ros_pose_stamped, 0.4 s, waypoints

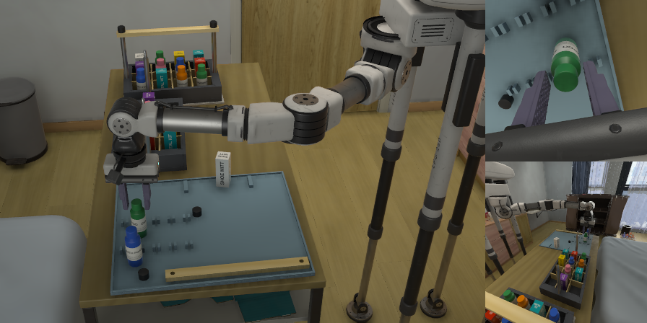R 856 226 98, 0 0 -100, 99 -11 0, 37. Base. Camera 747 1297 959, -10 -81 -58, -99 12 0
pose: {position: {x: 0.8560, y: 0.2256, z: 0.0981}, orientation: {x: -0.746, y: -0.666, z: 0.000, w: 0.001}}
gripper: {position: 0.0369}
base: {forward: 0.0000, left: 0.0000, turn_left: 0.000}

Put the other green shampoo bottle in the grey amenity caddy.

pose: {position: {x: 0.8559, y: 0.2260, z: 0.0980}, orientation: {x: -0.746, y: -0.666, z: 0.000, w: 0.001}}
gripper: {position: 0.0199}
base: {forward: -0.0002, left: 0.0001, turn_left: 0.000}
